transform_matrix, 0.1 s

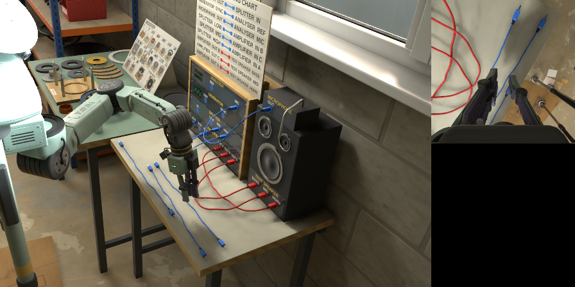R 601 -176 99, 10 -18 -98, -91 -42 -1, 21. Base. Camera 69 -1115 954, 47 71 -52, 86 -51 7
matrix: 0.408 -0.908 0.096 0.601 -0.889 -0.419 -0.184 -0.176 0.208 -0.010 -0.978 0.099; gripper: 0.021
base: 0.000 0.000 0.000

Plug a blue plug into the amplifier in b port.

matrix: 0.257 -0.965 0.058 0.605 -0.943 -0.264 -0.203 -0.228 0.211 -0.002 -0.978 0.083
